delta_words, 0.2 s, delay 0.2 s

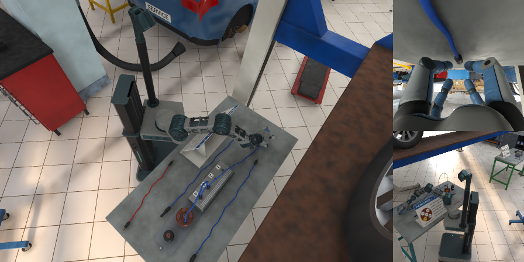R 572 1322 765, 64 61 46, -6 -56 83, 44, tips 0 -31 157, 31 0 158, 0 32 157, -32 0 158. Base. Camera 1363, 4 86 52, 100 -4 0

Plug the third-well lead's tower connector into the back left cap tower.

R down 20 away 1 close 1t500500500i500500500m500500500r500500500 B500500500
